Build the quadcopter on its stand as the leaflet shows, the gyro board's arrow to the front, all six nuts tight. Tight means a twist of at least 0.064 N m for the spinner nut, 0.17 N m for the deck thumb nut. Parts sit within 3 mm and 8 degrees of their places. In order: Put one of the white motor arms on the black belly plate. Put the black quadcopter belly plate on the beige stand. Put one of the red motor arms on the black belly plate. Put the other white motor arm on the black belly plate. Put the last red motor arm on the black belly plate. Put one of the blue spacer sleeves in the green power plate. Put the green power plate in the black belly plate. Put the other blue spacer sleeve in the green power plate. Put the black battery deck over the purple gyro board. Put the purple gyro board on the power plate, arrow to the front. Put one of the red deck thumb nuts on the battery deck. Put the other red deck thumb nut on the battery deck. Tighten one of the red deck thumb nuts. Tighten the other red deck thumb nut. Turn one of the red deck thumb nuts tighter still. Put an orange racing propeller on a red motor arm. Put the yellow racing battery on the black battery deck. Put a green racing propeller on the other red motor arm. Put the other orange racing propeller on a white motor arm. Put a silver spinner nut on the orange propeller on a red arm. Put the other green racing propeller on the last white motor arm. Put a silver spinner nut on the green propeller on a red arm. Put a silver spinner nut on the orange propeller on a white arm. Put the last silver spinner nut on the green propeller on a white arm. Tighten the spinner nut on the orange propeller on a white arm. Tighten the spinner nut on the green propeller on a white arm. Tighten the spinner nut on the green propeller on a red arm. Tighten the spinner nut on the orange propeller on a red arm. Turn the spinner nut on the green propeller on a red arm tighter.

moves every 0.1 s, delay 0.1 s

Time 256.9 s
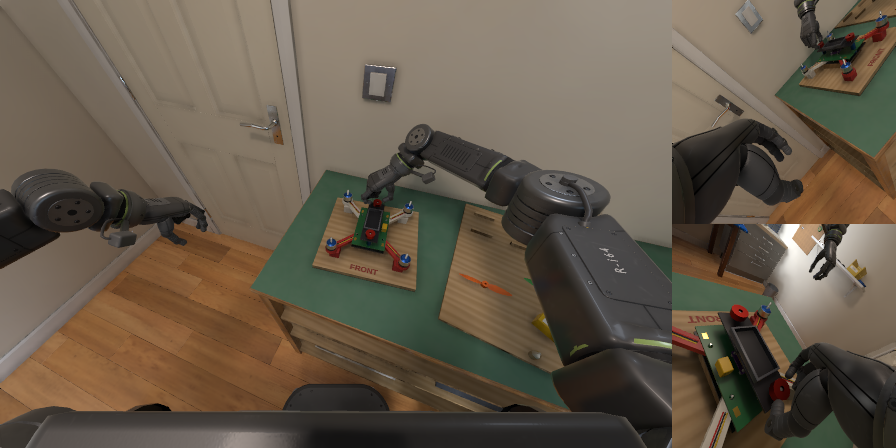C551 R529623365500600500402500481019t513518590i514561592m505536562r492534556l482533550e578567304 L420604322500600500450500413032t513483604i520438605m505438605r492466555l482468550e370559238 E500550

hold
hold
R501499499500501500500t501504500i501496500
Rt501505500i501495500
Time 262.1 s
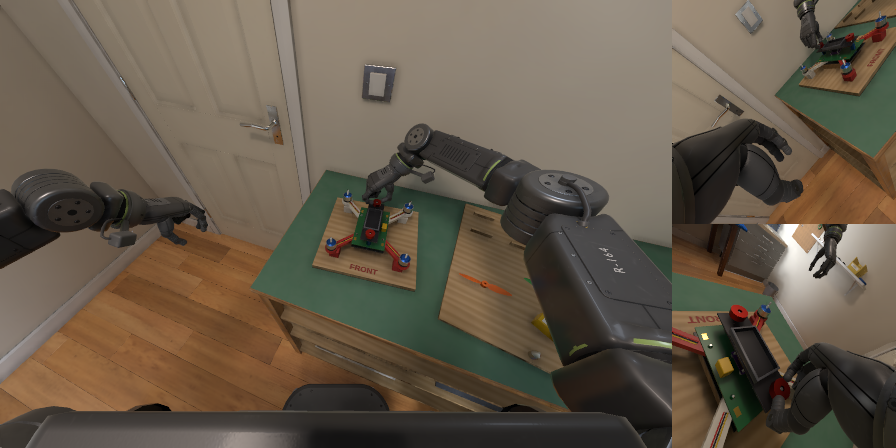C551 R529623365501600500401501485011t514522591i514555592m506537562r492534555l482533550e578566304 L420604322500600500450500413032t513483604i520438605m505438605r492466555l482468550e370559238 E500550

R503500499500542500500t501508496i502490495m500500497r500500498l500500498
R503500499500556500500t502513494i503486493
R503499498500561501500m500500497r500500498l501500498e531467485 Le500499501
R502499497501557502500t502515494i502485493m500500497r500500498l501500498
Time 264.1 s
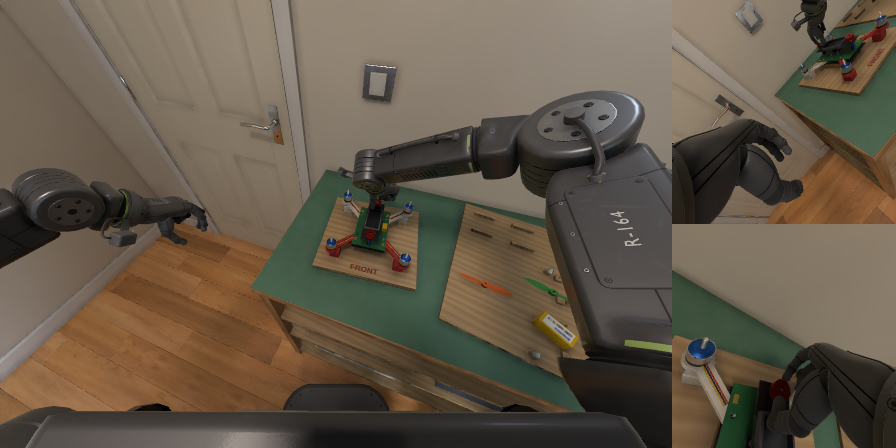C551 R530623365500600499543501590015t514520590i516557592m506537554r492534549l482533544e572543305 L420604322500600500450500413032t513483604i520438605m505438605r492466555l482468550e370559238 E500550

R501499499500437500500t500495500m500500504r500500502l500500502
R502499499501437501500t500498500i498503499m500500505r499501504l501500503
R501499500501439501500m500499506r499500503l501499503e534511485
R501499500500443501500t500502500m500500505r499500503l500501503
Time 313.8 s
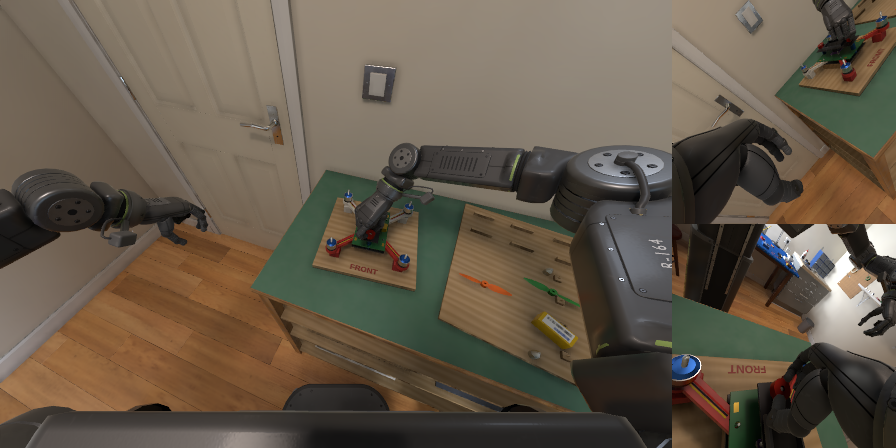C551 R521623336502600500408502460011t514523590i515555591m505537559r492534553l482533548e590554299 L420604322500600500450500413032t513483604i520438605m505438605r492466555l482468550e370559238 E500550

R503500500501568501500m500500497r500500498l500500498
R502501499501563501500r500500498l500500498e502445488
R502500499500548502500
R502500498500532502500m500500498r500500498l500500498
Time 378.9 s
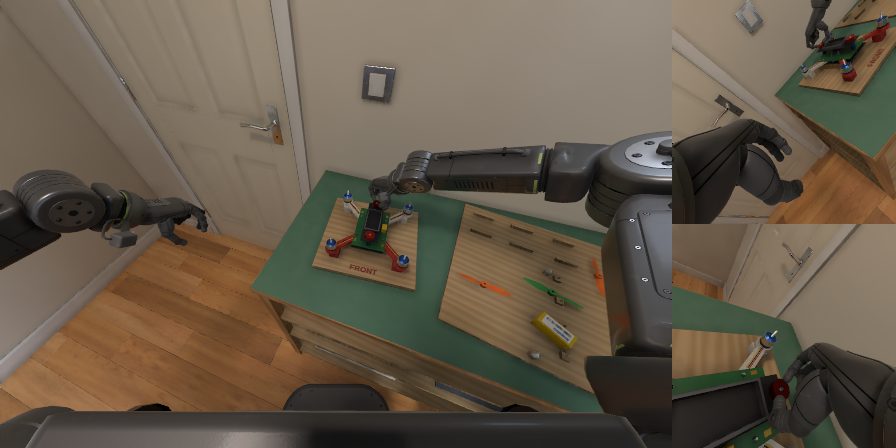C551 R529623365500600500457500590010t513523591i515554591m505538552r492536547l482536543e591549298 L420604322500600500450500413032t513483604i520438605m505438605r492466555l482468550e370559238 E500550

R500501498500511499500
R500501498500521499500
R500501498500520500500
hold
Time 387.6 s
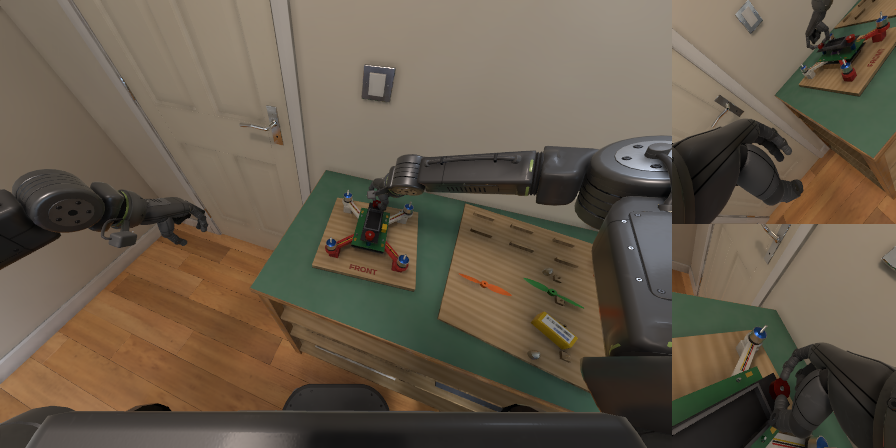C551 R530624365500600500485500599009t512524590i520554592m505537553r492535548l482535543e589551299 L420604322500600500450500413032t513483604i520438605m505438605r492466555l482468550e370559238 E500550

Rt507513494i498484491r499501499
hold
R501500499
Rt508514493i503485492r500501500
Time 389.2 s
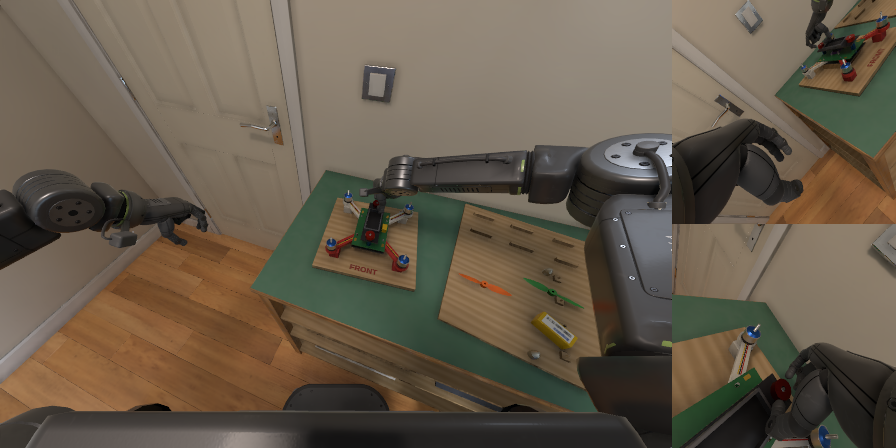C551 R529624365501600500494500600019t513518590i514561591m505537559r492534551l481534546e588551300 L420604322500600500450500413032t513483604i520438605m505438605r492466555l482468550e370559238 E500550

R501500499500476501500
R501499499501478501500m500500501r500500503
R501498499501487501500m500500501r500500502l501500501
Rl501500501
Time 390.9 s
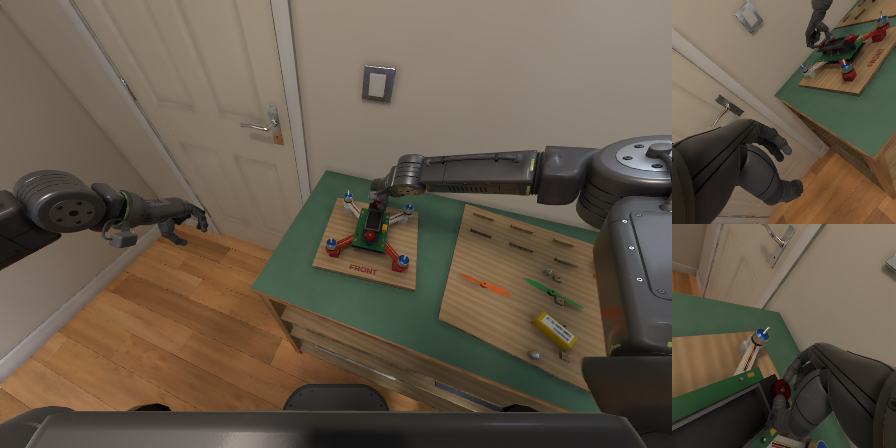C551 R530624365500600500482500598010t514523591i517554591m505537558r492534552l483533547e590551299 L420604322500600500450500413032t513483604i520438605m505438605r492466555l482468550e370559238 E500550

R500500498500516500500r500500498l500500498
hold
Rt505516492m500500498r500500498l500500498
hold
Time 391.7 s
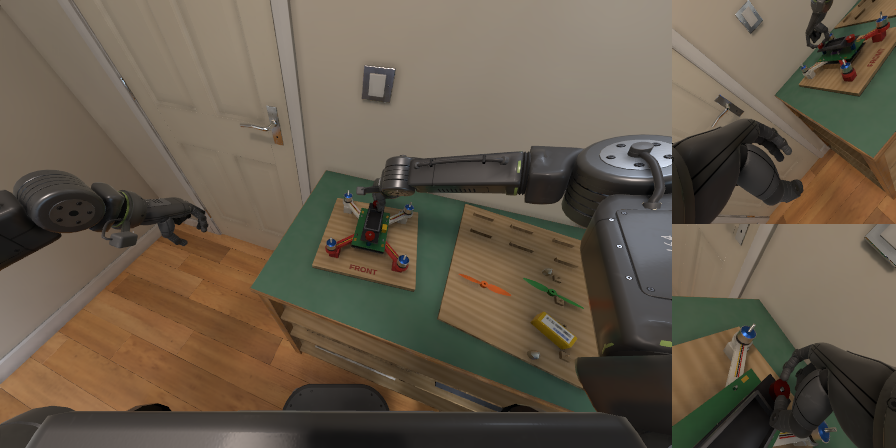C551 R529624365500600500509500600009t511524591i519554592m505538553r492535548l482534543e586551301 L420604322500600500450500413032t513483604i520438605m505438605r492466555l482468550e370559238 E500550

R501501498500511500500
Rt508516491i499483490r499501499l500501500
hold
hold
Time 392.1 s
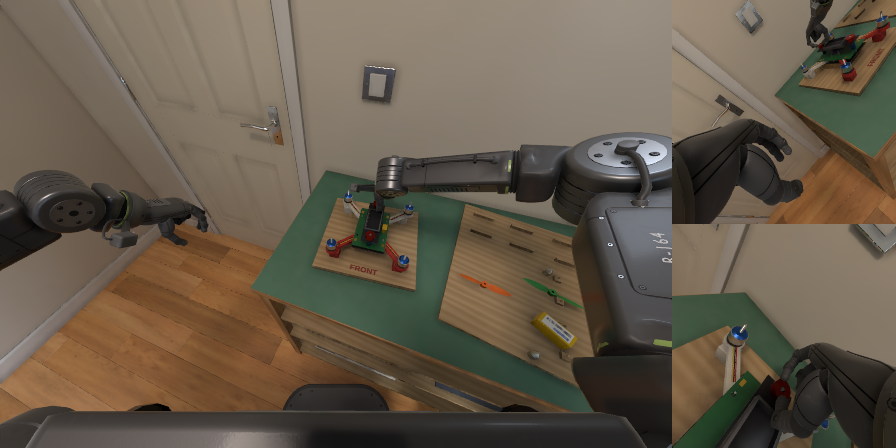C551 R530624364500600500518500598010t511524591i517554592m505538552r491535547l482535543e585552302 L420604322500600500450500413032t513483604i520438605m505438605r492466555l482468550e370559238 E500550

R502501498500508500500
R502501498500515500500t509516491i502483490r500501499
R502501498500514500500
hold
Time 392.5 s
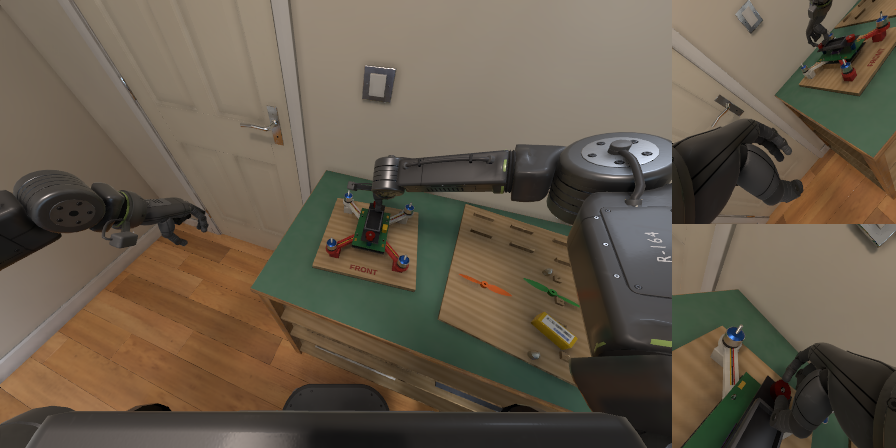C551 R530624364500600500529500596010t512524591i514555592m505538552r491536547l482535543e583552302 L420604322500600500450500413032t513483604i520438605m505438605r492466555l482468550e370559238 E500550

R501501498i503484491
hold
hold
Rt504516492i498482489
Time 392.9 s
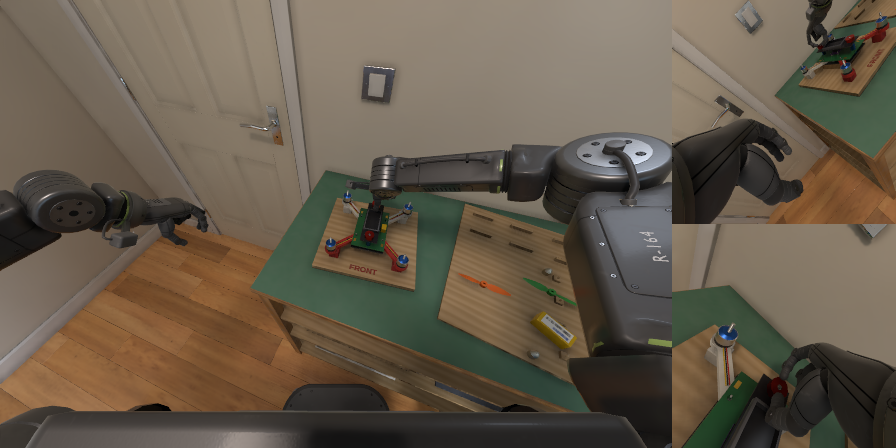C551 R530624365500600500532500595010t518523591i522554592m505538552r491536547l482535543e582552303 L420604322500600500450500413032t513483604i520438605m505438605r492466555l482468550e369559238 E500550

R497501499500501500500
R498501499500507500500e492498503
R500501498500514500500i500483490
R500501498500519500500e481496507
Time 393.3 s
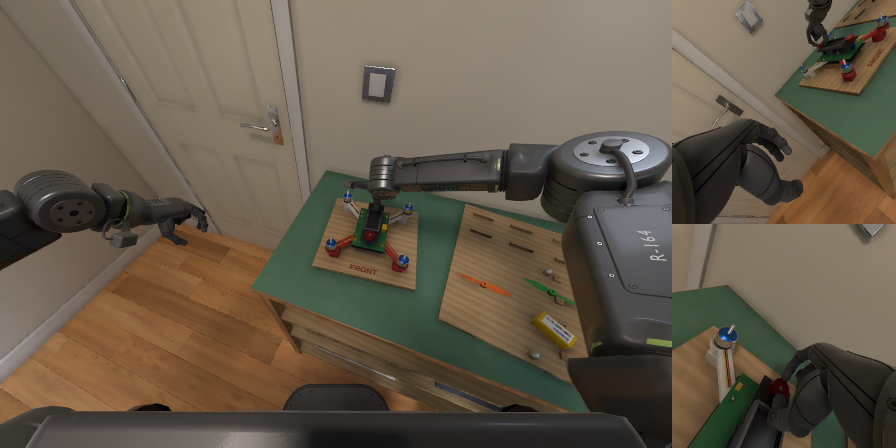C551 R530623364500600500538500592010t514524591i517554592m505538552r491536547l482535543e580552303 L420604322500600500450500413032t513483604i520438605m505438605r492466555l482468550e370559238 E500550

R500501498500520500500e479494507
R500501498500514500500
R500501498500508500500
hold
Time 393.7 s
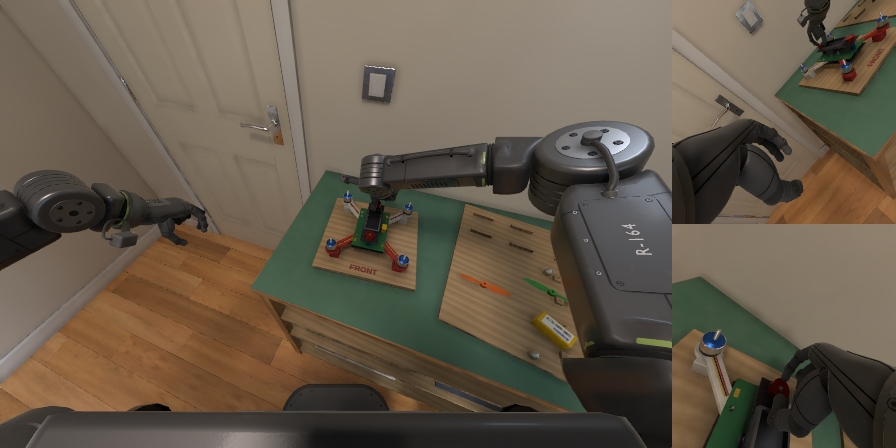C551 R530624364500600500554500584010t514524590i517554592m505538552r491536547l482535543e576550305 L420604322500600500450500413032t513483604i520438605m505438605r492466555l482468550e370559238 E500550

Rt508517492
hold
R501499499500500500500
hold
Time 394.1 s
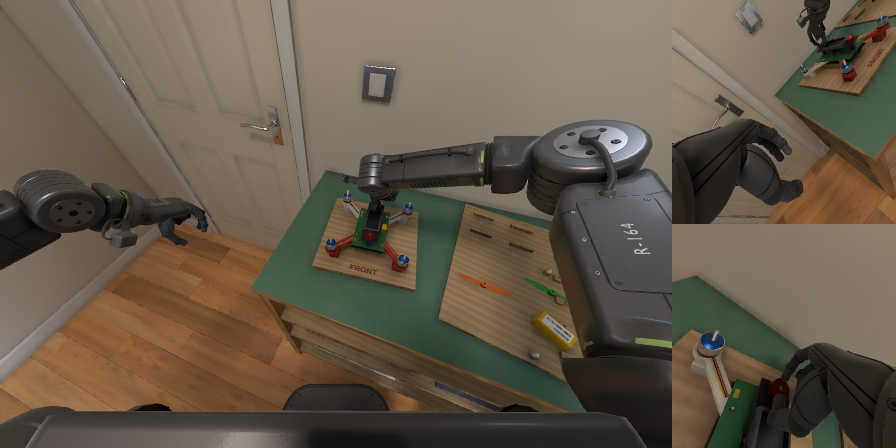C551 R530623364500600500554500584010t515524591i517554592m505538552r491536547l482535543e576550305 L420604322500600500450500413032t513483604i520438605m505438605r492466555l482468550e370559238 E500550

hold
hold
R500500499t507515493i501484490
R500501499500500500500t503506498i500493497e495496501
Rt500499500i501500500e494493501
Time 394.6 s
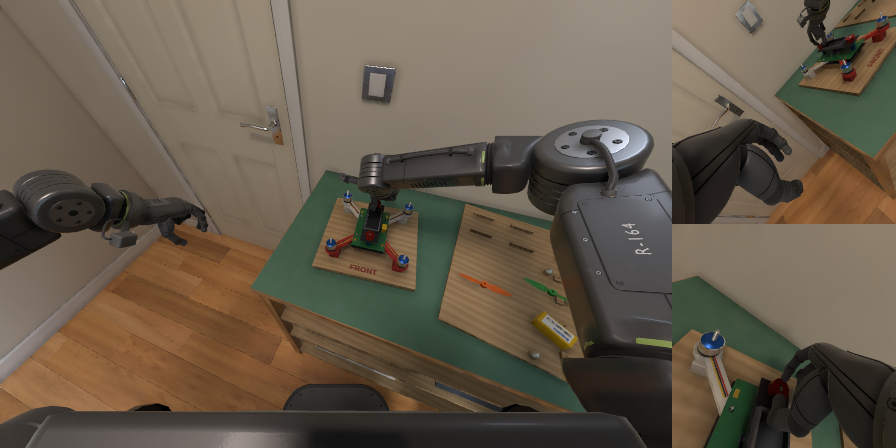C551 R530623364500600500554500584010t515523591i514554592m505538552r491536547l482535543e576549305 L420604322500600500450500413032t513483604i520438605m505438605r492466555l482468550e370559238 E500550

R500501498500499500500i503501500
Rt499498500i501502500
R500501499t499497500i500503500
Rt499495500i500505500r500500501
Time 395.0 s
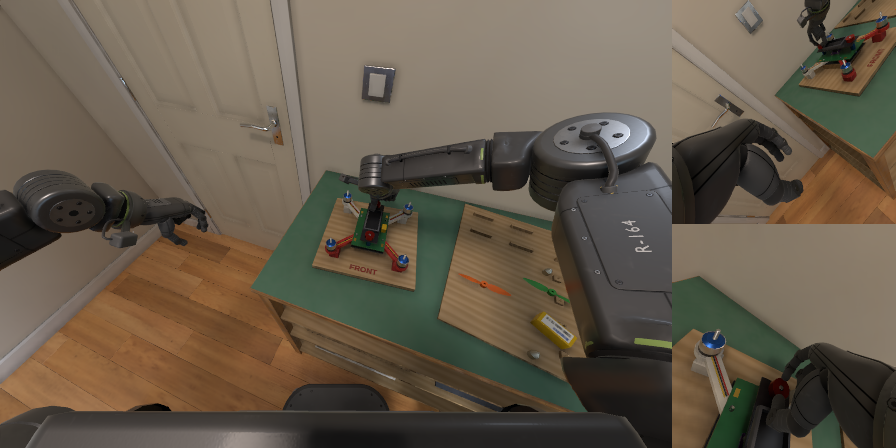C551 R530624364500600500553500585013t514521591i517556592m505538552r491536547l482535543e575548305 L420604322500600500450500413032t513483604i520438605m505438605r492466555l482468550e370559238 E500550

Ri498506500m500499504l500500502
Ri498504500m500499505r500498505l500499503
R501498499i498501500m500500506r500499503l501498505
R501494499i498500500m500500505r500498505
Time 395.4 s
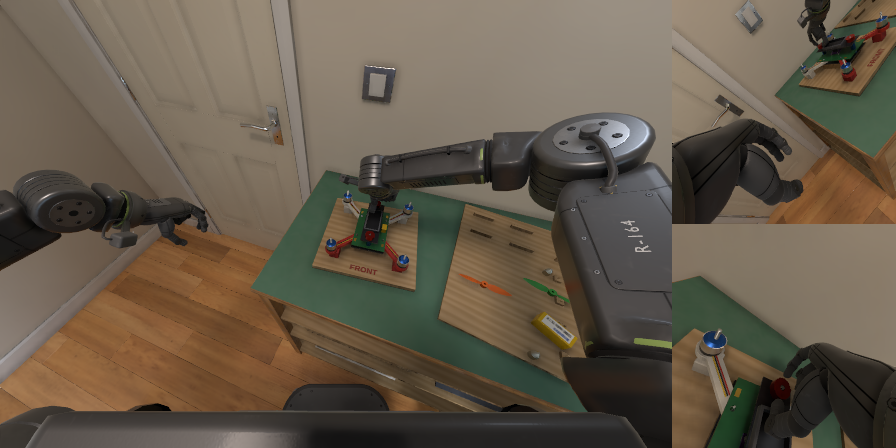C551 R529624364500600500553500585019t514518591i515562592m505537556r491535550l482534545e575548305 L420604322500600500450500413032t513483604i520438605m505438605r492466555l482468550e370559238 E500550

R501488499m500500505r500499504l500500502
R501483499r500499504l500500501e500489498
R502479499r500500502l500500501
R501474499
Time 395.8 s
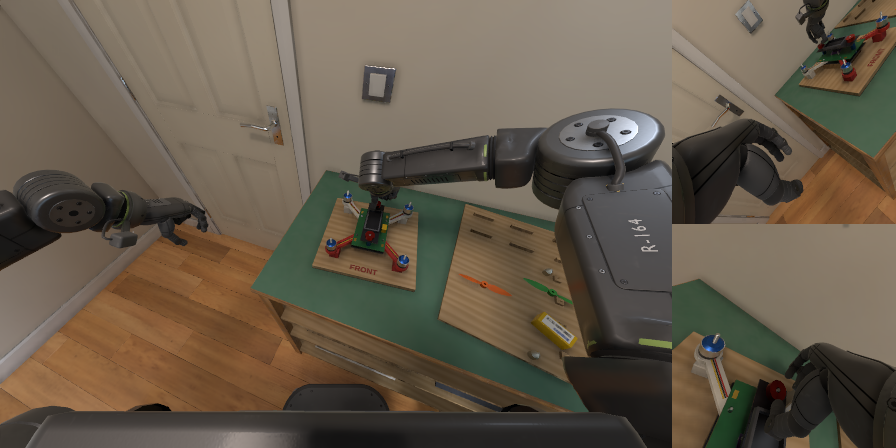C551 R529620364500600500553500585019t514518591i514561592m505537562r492534555l482533548e575544304 L420604322500600500450500413032t513483604i520438605m505438605r492466555l482468550e370559238 E500550

R501469499l500500501e499479496
R501471499e496477496
R501476499e496479496
R501485499
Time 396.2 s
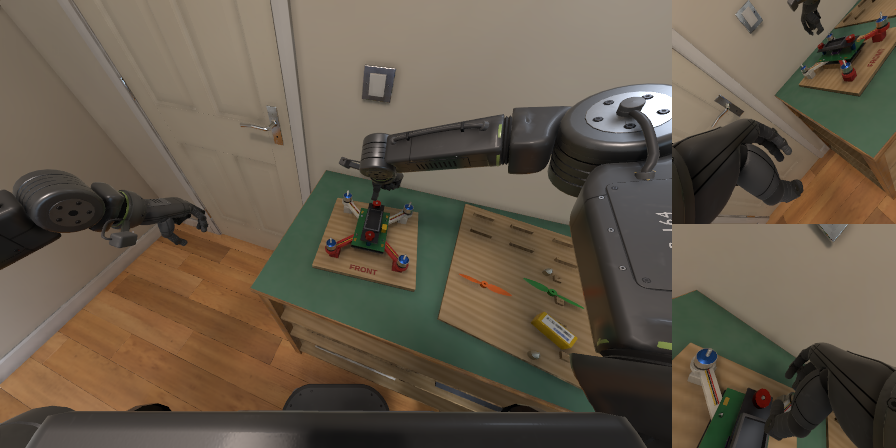C551 R530610364500600500553500585019t514518591i514561592m505537562r492534555l482533549e575537303 L420604322500600500450500413032t513483604i520438605m505438605r492466555l482468550e370559238 E500550

hold
hold
hold
hold
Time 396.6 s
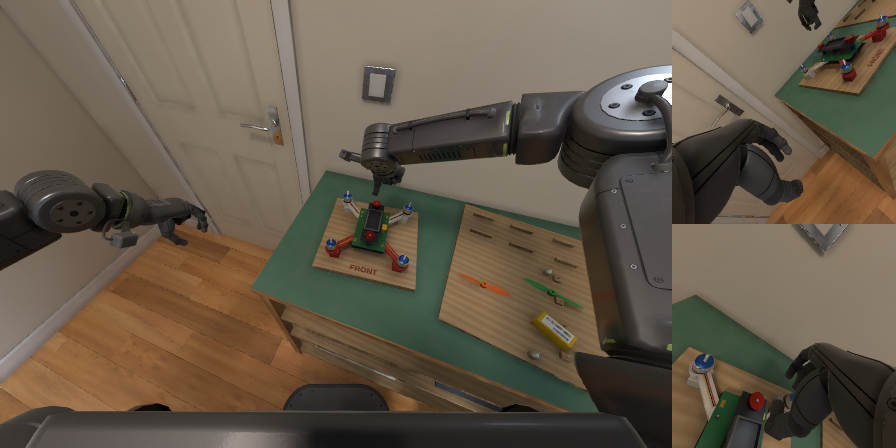C551 R530608364500600500553500585019t514518591i514561592m505537562r492534555l482533549e575536302 L420604322500600500450500413032t513483604i520438605m505438605r492466555l482468550e370559238 E500550

hold
B498494500
B494484500
B490473501
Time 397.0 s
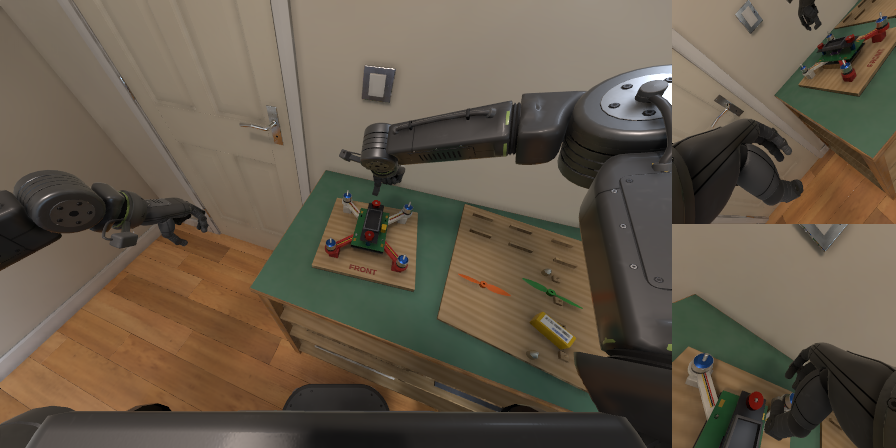C551 R530608364501600500553500585019t514518591i514561592m505537562r492534555l482533549e577536301 L421605322500600500450500413032t513483604i520438605m505438605r492466555l482468550e372559237 E500550

B486464501
B483455500
R502499498 B480447500
B478442501
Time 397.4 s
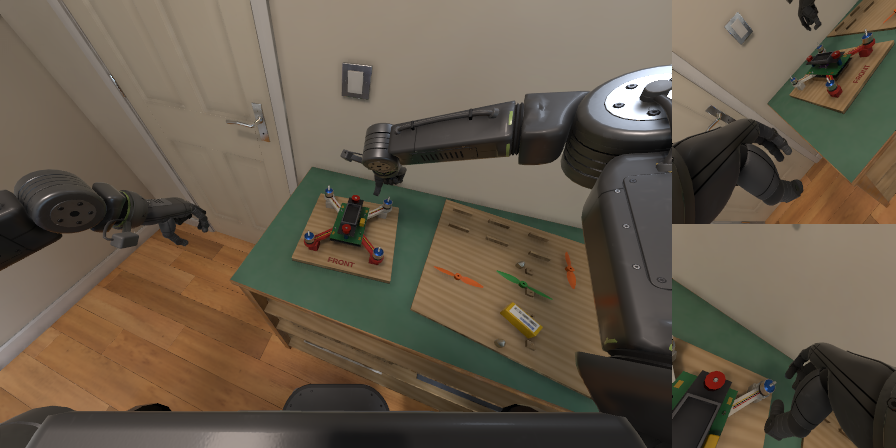C551 R530608364500600500553500585019t514518591i514561592m505537562r492534555l482533549e573536303 L421604322500600500450500413032t513483604i520438605m505438605r492466555l482468550e367559239 E500550

B477440501
B478439501
B478440501
B479444501
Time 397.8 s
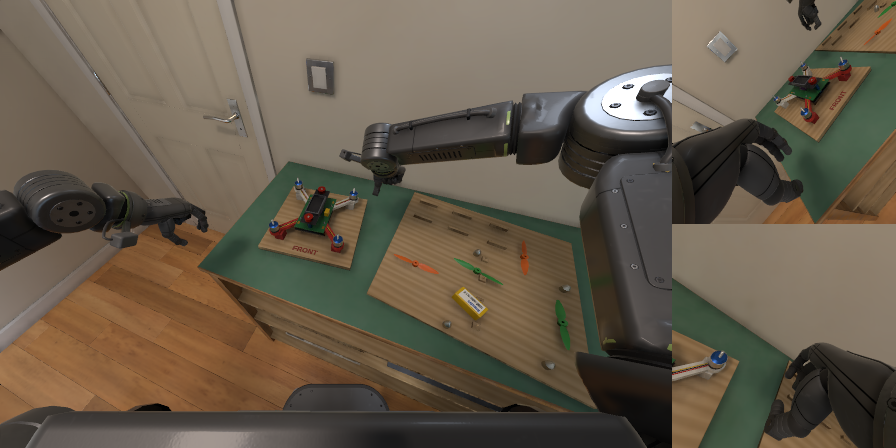C551 R530608364500600500553500585019t514518591i514561592m505537562r492534555l482533549e575536302 L420604322500600500450500413032t513483604i520438605m505438605r492466555l482468550e370559238 E500550

B481450500
B484457500
B487466501
B491476501
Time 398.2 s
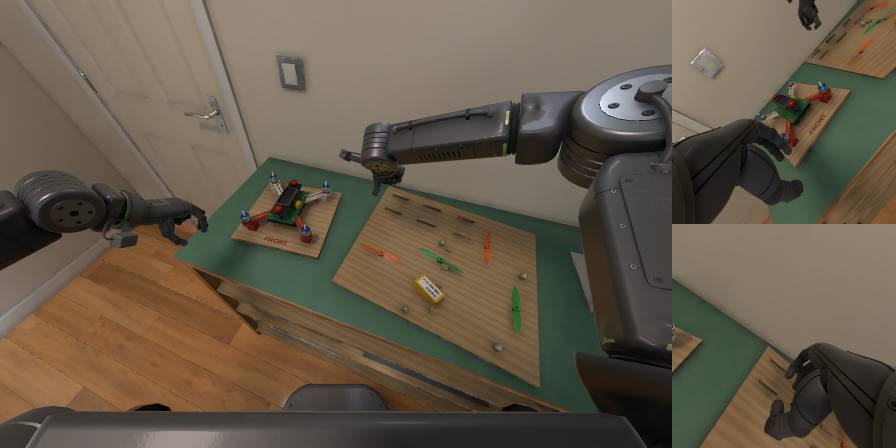C550 R529608365500600500553500585019t514518591i514561592m505537562r492534555l482533549e574536303 L420604322499600500450500413032t513483604i520438605m505438605r492466555l482468550e368559239 E500550

B495487500
hold
hold
hold
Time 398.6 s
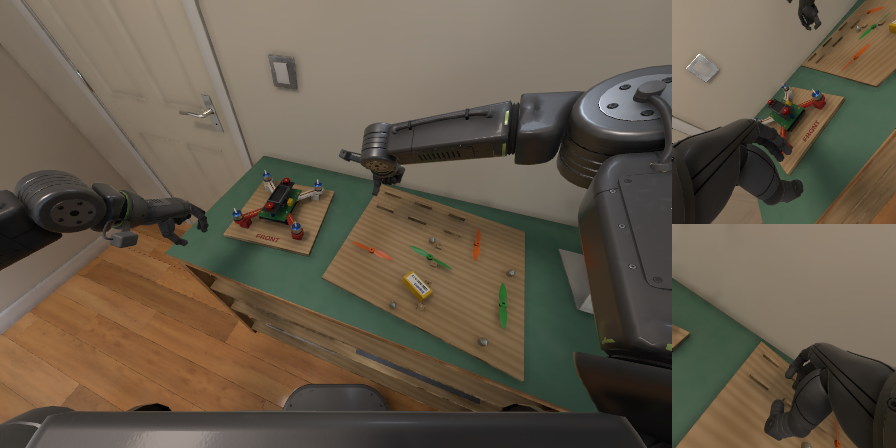C551 R529608364500600500553500585019t514518591i514561592m505537562r492534555l482533549e575536302 L420604322500600500450500413032t513483604i520438605m505438605r492466555l482468550e370559238 E500550

hold
hold
hold
hold
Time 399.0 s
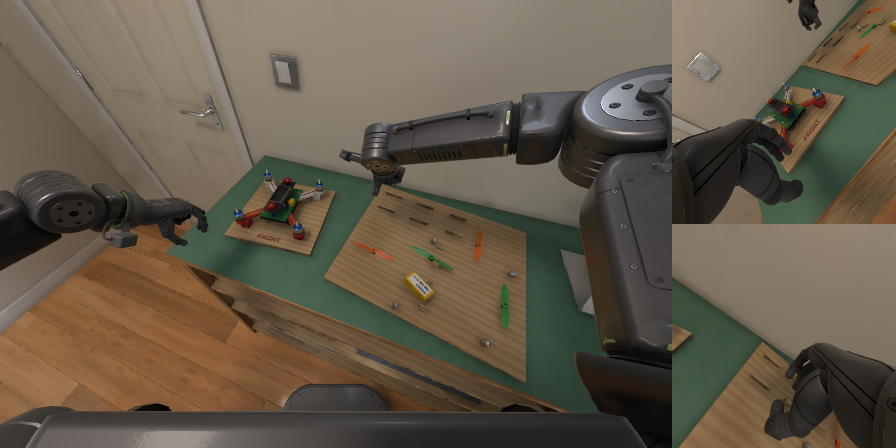C551 R530608364500600500553500585019t514518591i514561592m505537562r492534555l482533549e575536302 L420604322500600500450500413032t513483604i520438605m505438605r492466555l482468550e370559238 E500550

hold
hold
Rt500498503i500503504m500500504
Rt501491510i501511511m499503519
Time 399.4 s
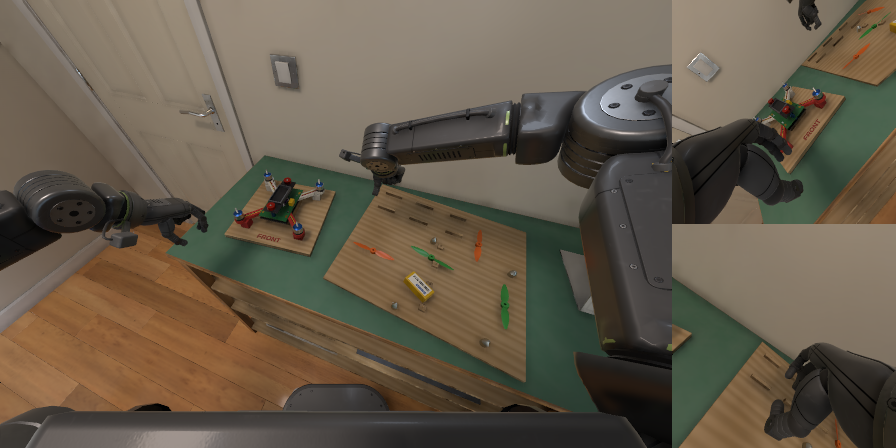C551 R530608364500600500553500585020t514517591i514562593m505537563r492534555l482533549e575536302 L420604322500600500450500413032t513483604i520438605m505438605r492466555l482468550e370559238 E500550

Rt500481513i503521512m499522536
Rt500477509i505522507m499544537
Rt500482503i505515502m501547523
Rt499490500i504506500
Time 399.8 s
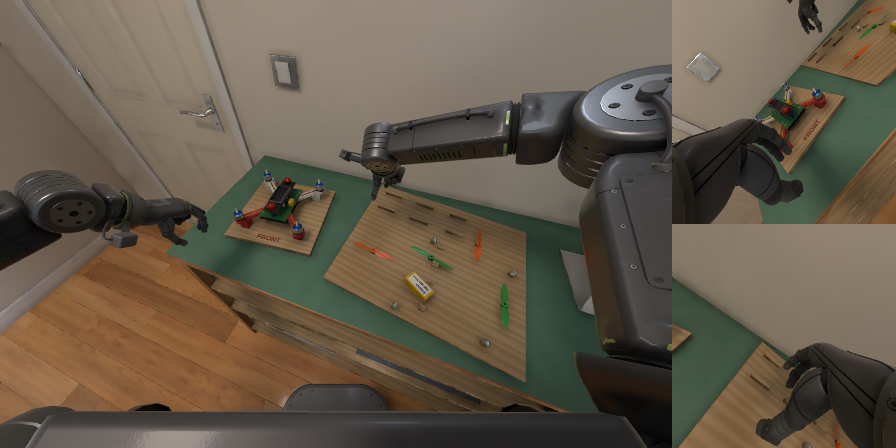C551 R530608364500600500553500585074t514494604i518587604m504574605r492534555l482533549e575536302 L420604322500600500450500413032t513483604i520438605m505438605r492466555l482468550e370559238 E500550

Rt499495499i502502500m501515500
hold
hold
R507499494500497500500 L510499500t500499500
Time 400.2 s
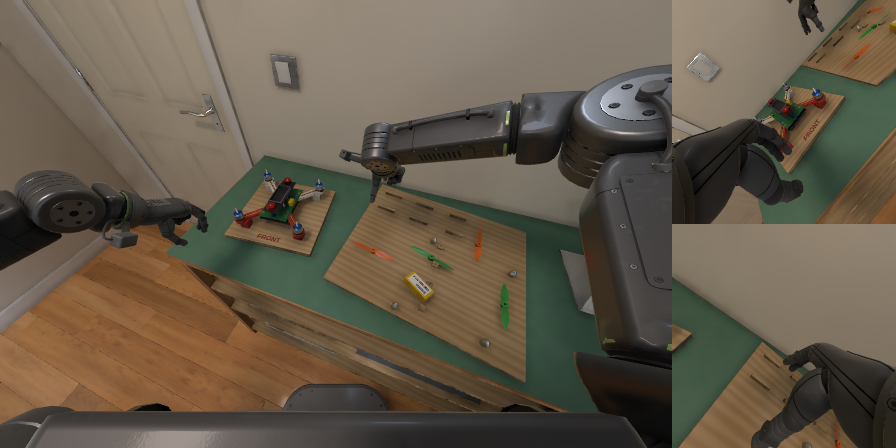C551 R530608364500600500553500585081t513490603i520589604m505589605r492534555l482533549e575536302 L420604322500600500450500413032t513483604i520438605m505438605r492466555l482468550e370559238 E500550

R513498489500493500500 L522500502500499500500t500495500i499503500m500502500r500500499l500500499
R523498481500487500500 L538500504500498500500t500498500i500502500r501500500l501500500
R531497475500482500500 L551500506500497500500t500498500i500501500m500501500r501500500
R535497471500479500500 L560501507500497500500t500494499i500503499m500503499r500500499l500499499
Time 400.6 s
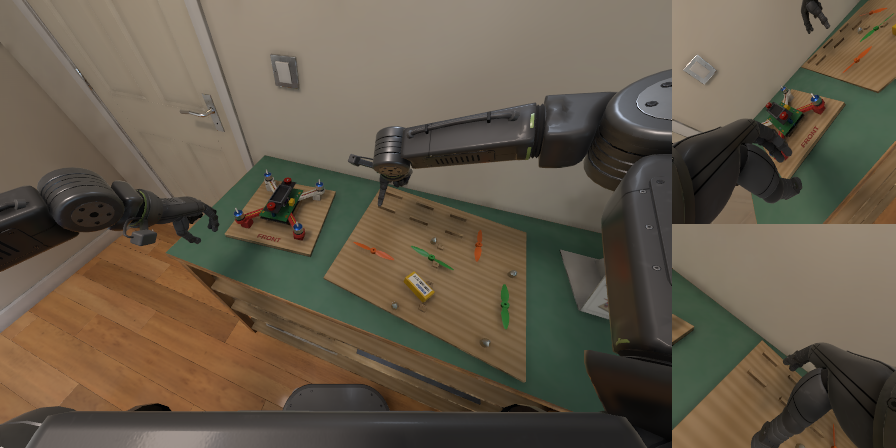C551 R536607359500600500541500591081t513489603i520589604m505589605r492534555l482533549e586535298 L431605324500600500452500412028t513480604i520440605m505440605r492466555l483468550e371555247 E500550

R537497469500477500500 L564501508501497500500t500499500i500501500m501500500r499500500l500499500e520473559
R537497468499477500500e556511461 L565502508501497500500t500496500i500503500m500502500r499500499e527473562
R536497467499477501500e556520456 L565502508501497499500t500503501i500499501m500500501r500500501l500500501e533476563
R537497467499477500500e554525451 L565502508500497499500e540481563
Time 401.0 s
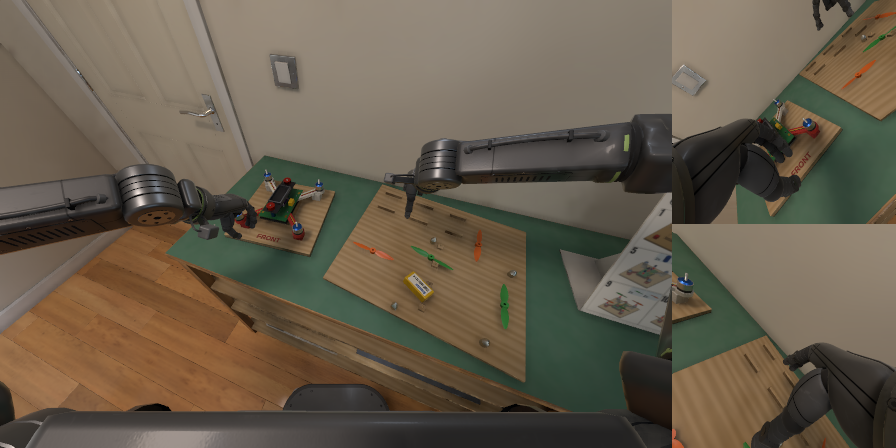C551 R550606347500600500511500599081t513489603i520589604m505589605r492534555l482533549e605537284 L455606327499600500456500410024t513478604i520442605m505441605r492466555l482467550e379546267 E500550

R537497468500477500500e548524448 L566501508500497499500e545485560
R537497468500477500500e542526445 L565501508500496499500e551489557
R537497468500477500500e536527443 L565501508501496499500e554492552
R537496468499477500500 L564502508501497500500e556495547
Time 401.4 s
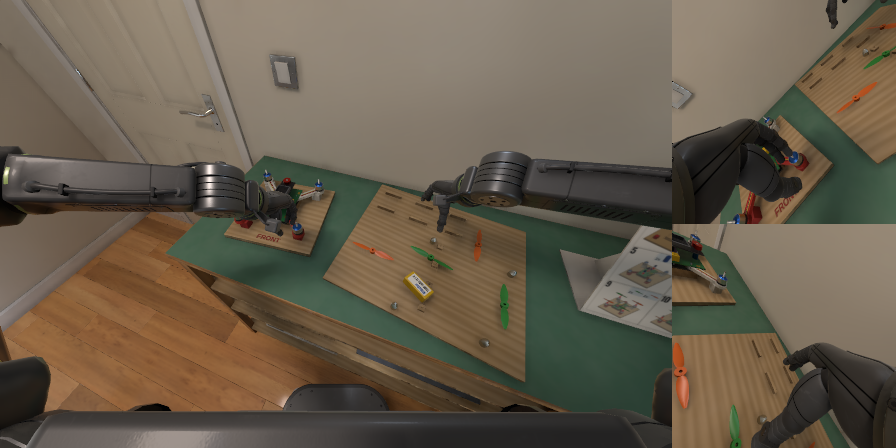C551 R561606337500600501487500599081t513489603i520589604m505589605r492534555l482533549e620546265 L475606330500600500459499409026t513480605i520441606m505441605r492466556l482467550e395541288 E500550

R536496468499477500500 L564502508501497500500e559498542
R535496469500478500500 L564502508500497500500e562500537
R533497470500479500500 L564502508500496499500e563502531
R527498476500482500500 L563501509501496499500e564505526
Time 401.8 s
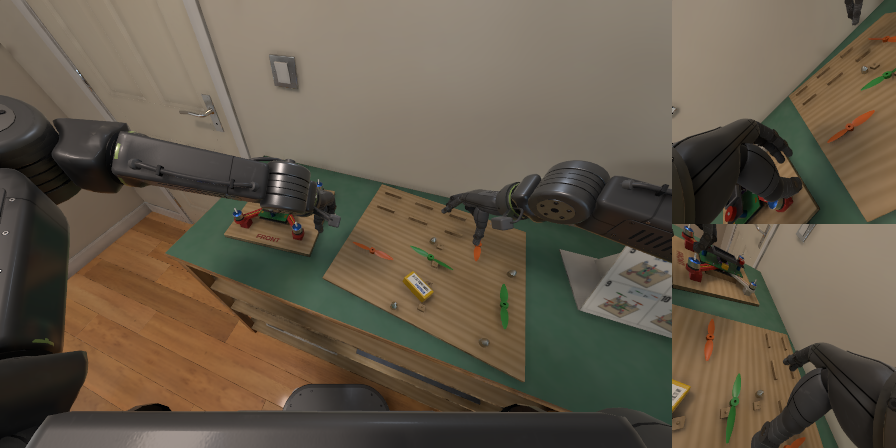C551 R573605327500600501461499592081t513489603i520589604m505589605r492534555l482533549e627555245 L497607333499600499463499407026t513480605i520441606m505441605r492466556l482467550e417540301 E500550

R520498482499487500500 L562504509501496499500e562506520
R511499490499492500500 L559512509501497499500
R504499495 L553523508500497499500
L539536506
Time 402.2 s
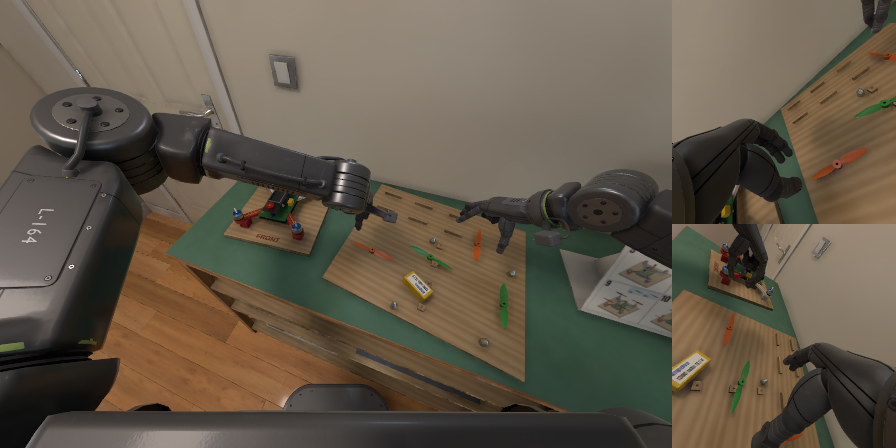C551 R578604322500600500450500586081t513489603i520589604m505589605r492534555l482533549e627559238 L521612337500600499467499406026t513480605i520441606m505441605r492466556l482467550e438544308 E500550

L524545503e533531506
L510543501501499500500
L502534500
L499520500
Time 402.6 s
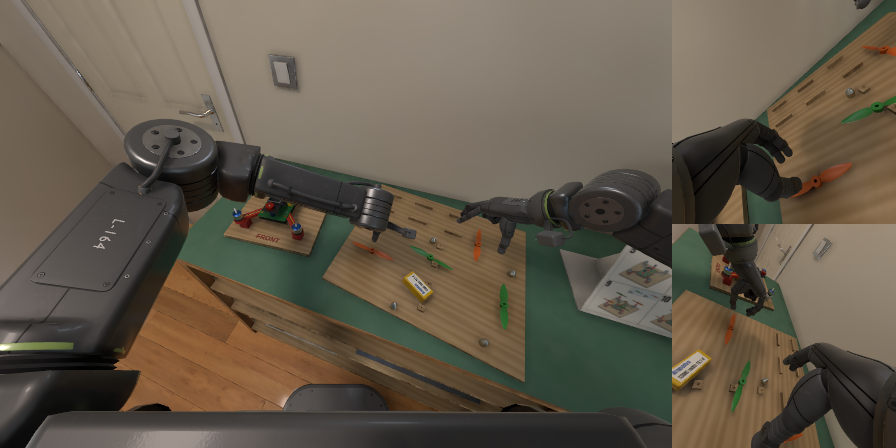C551 R578604322500600500450500586081t513489603i520589604m505589605r492534555l482533549e628559238 L525625337500600499468499405026t513480605i520441606m505441605r492466556l482467550e447553309 E500550

hold
hold
hold
hold
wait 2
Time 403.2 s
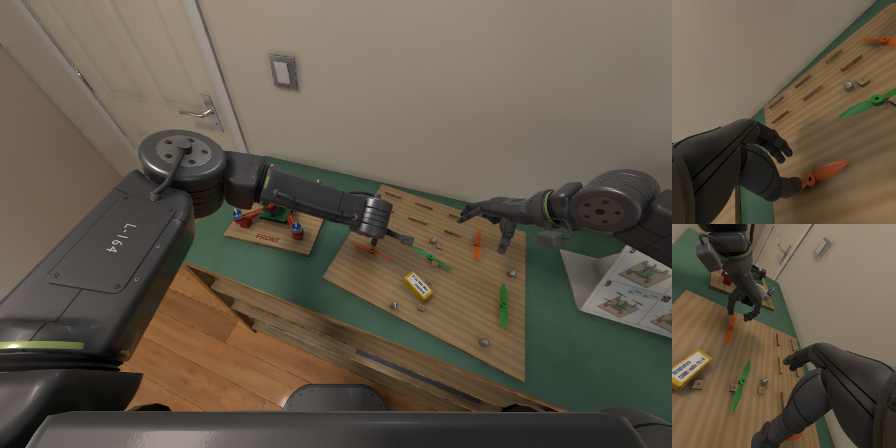C551 R578604322500600500450500586081t513489603i520589604m505589605r492534555l482533549e628559238 L525628338500600500468500405026t513480605i520441606m505441605r492466556l482467550e447555309 E500550

hold
hold
R497499498 L497499499
hold
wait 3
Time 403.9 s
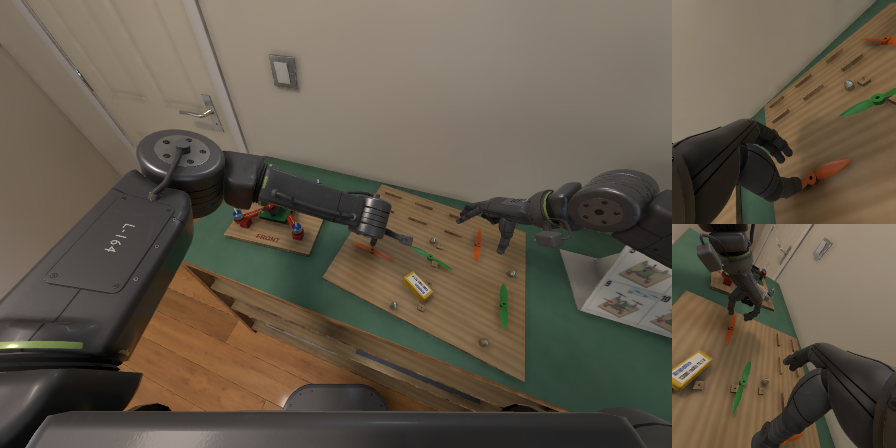C551 R578604322500600500450500586081t513489603i520589604m505589605r492534555l482533549e628559238 L525628338500600500468500405026t513480605i520441606m505441605r492466556l482467550e446555309 E500550

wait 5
L499508499
L499516499
L500523499501501499500
L500523499
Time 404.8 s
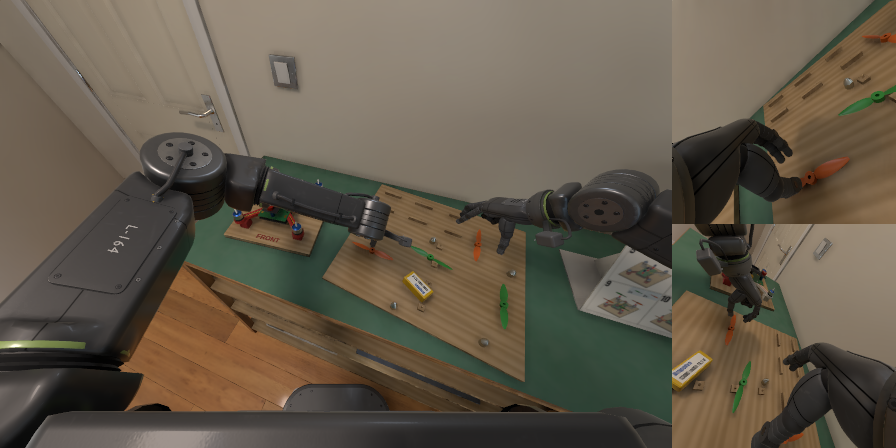C551 R578604322500600500450500586081t513489603i520589604m505589605r492534555l482533549e628559238 L525631338500600500468500405026t513480605i520441606m505441605r492466556l482467550e447558309 E500550

L499522498e506513500
Re500499502 L499519498
L499517498500500500500
L499513499
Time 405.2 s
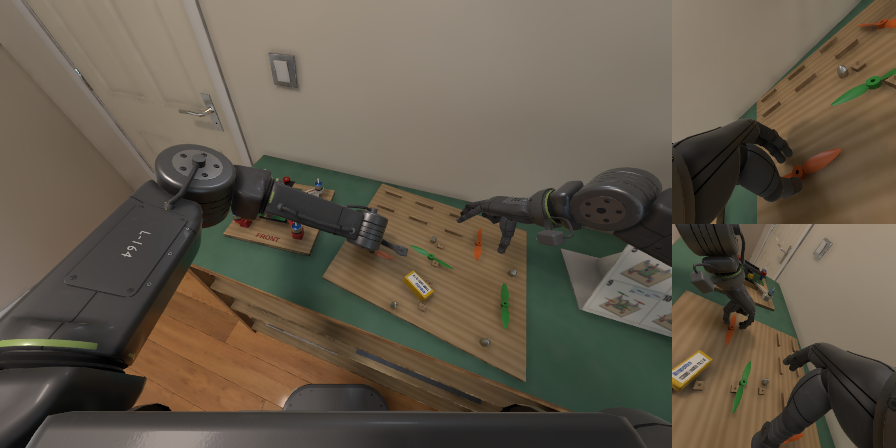C551 R578603322500600500450500586081t513489603i520589604m505589605r492534555l482533549e628558238 L525638338501600500467501406026t513480605i520441606m505441605r492466556l482467550e449561309 E500550

L499510499
L499504499
hold
Lt500496500i500504500m500503500
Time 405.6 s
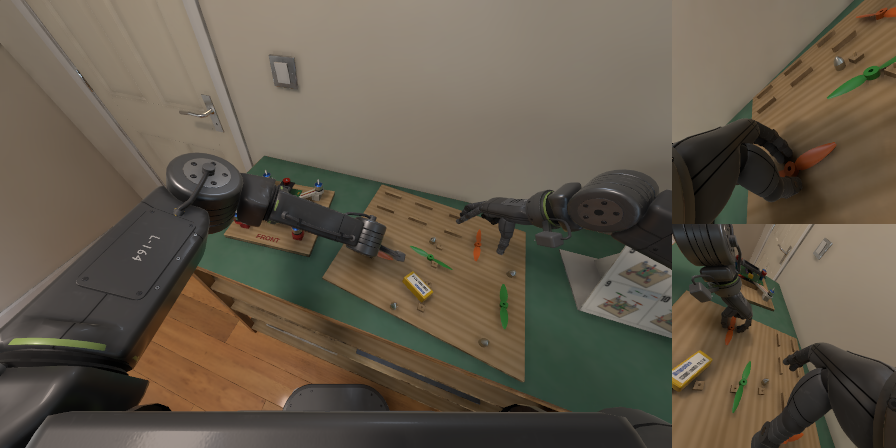C551 R578604322500600500450500586081t513489603i520589604m505589605r492534555l482533549e628559238 L525642338500600500467500406026t513480605i520441606m505441605r492466556l482467550e449564309 E500550

Lt500494500i500506500m500505500
Li500506500m500505500
Lt500494500i500507500m500505500
Lt500494500i500506500m500505500
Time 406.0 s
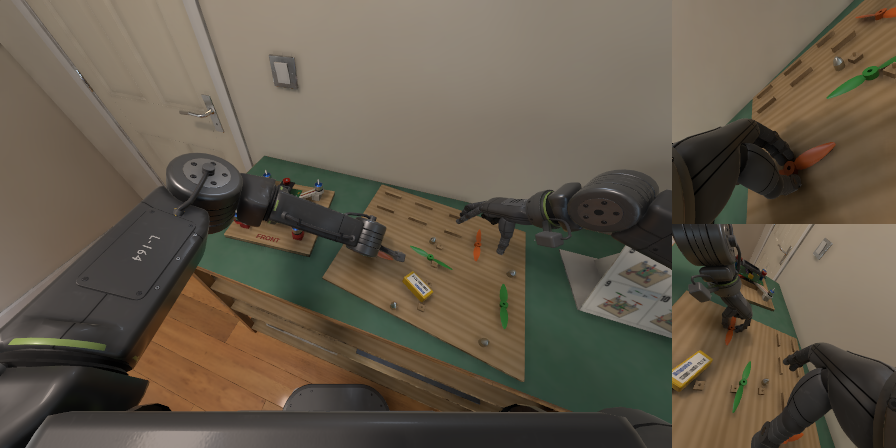C551 R578604322500600500450500586081t513489603i520589604m505589605r492534555l482533549e628559238 L525642338500600500467500406017t513476605i520447606m505446605r492466556l482467550e449564309 E500550

Lt500494500m500505500
Lt500495499i500503499m500502499
Lt501491497i499504498m500503498r500500498l500500499
Lt501486495i499506497m500505497l500500498
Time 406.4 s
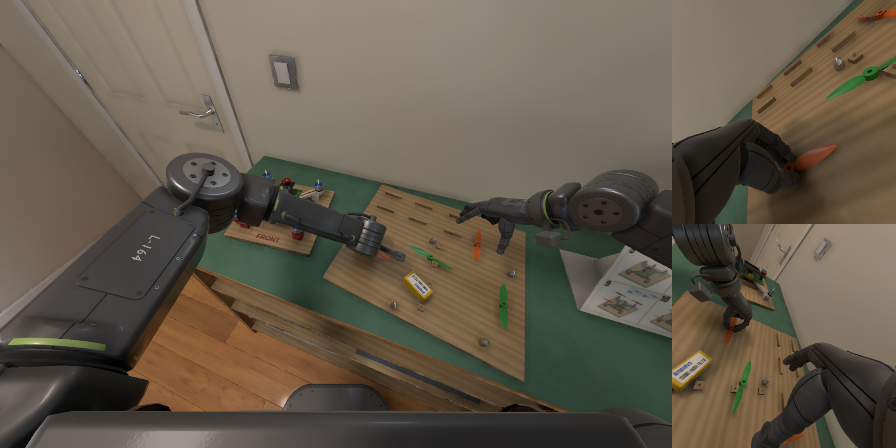C551 R578604322500600500450500586081t513489603i520589604m505589605r492534555l482533549e628559238 L525642338500600500467500406011t513474605i520451606m505449605r492466556l482467550e449563309 E500550

L499497500r500500497l501500498
L499489499i499506498m500506498l501500498
R497499498500497500500t500511502i500495501m500494500 L499481499r500500498l501500498
R493500496500491500500t500517502i500489501m500489500 L499474499r500500498l500500498
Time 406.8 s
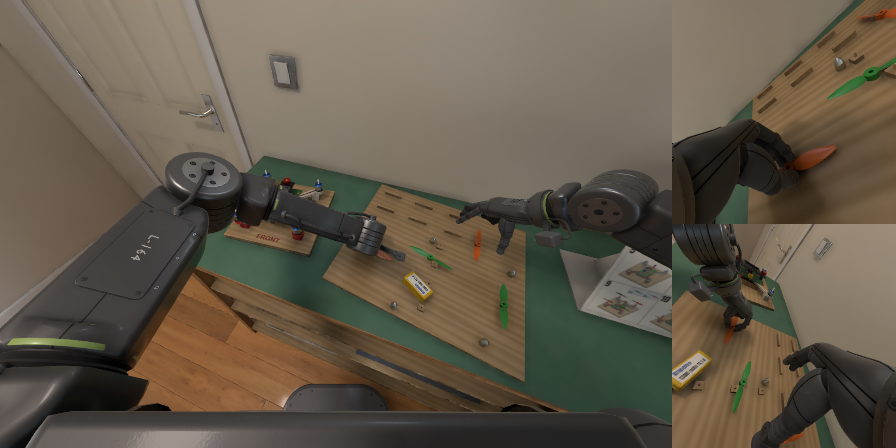C551 R578604322500600500449500586081t513491603i520588605m505588605r492534555l482533549e628559238 L525639337500600500467500406009t513472604i520452605m505449605r492466552l483467547e448562309 E500550

R488500494500483500500t500516501i500487501m500488500 L499466500i498507498r500500498l500500498
R483501491500473500500t500511500i500489500m500488500 L499454499
R479502489500466500500t500503500i500490500m500489500 L496445499r500500498l500500498e490465498
R476502488500462500500t500503500i500496500m500495500 L489440498e484460496
